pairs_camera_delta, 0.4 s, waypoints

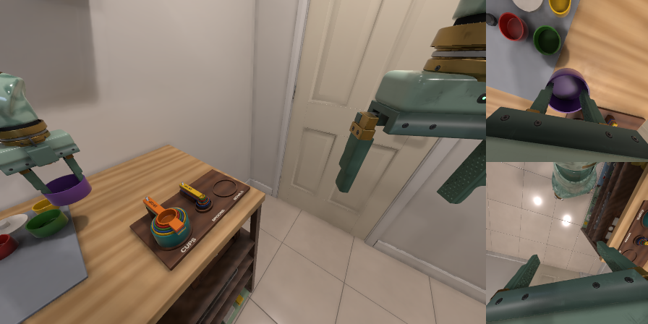R 188 29 198, 0 83 55, -99 -8 13, 110. L -432 55 393, -1 83 55, 53 -47 71, 51. Base. Camera 411, 0 -83 -55

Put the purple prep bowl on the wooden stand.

R: position x=+0 y=+0 z=+0 rotation rx=+0.0 ry=+0.0 rz=+0.1 | L: position x=+107 y=-21 z=+31 rotation rx=+0.0 ry=+1.2 rz=+0.2 grip=+3 | base forward=+0 left=+0 turn_left=+0.0
